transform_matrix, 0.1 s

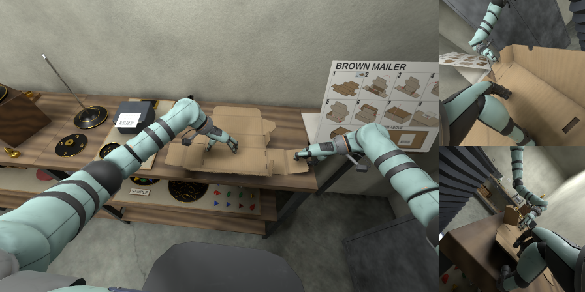R 472 -241 10, -1 33 -94, -2 94 33, 25, tips 13 14 90, 13 66 91, 5 37 62. L 496 46 13, 1 -4 -100, -2 100 -4, 81, tips 13 11 103, 18 -90 104, 4 -89 105. Base. Head 6 50. Camera 97 8 578, 59 7 -80, 10 -99 -1
right matrix: -1.000 -0.018 -0.006 0.472 -0.019 0.944 0.329 -0.241 0.000 0.329 -0.944 0.010; gripper: 0.025; thumb: 0.013 0.014 0.090; index: 0.013 0.066 0.091; middle: 0.005 0.037 0.062
left matrix: -1.000 -0.021 0.013 0.496 -0.021 0.999 -0.038 0.046 -0.013 -0.038 -0.999 0.013; gripper: 0.081; thumb: 0.013 0.011 0.103; index: 0.018 -0.090 0.104; middle: 0.004 -0.089 0.105
base: 0.000 0.000 0.000
head: 0.105 0.872

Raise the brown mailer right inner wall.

right matrix: -1.000 -0.017 -0.010 0.474 -0.019 0.958 0.285 -0.234 0.005 0.285 -0.958 0.006; index: 0.013 0.065 0.091; middle: 0.005 0.036 0.062
left matrix: -1.000 -0.019 -0.002 0.495 -0.019 1.000 0.000 0.047 0.002 0.000 -1.000 -0.002; gripper: 0.080; thumb: 0.013 0.008 0.104; middle: 0.003 -0.091 0.107
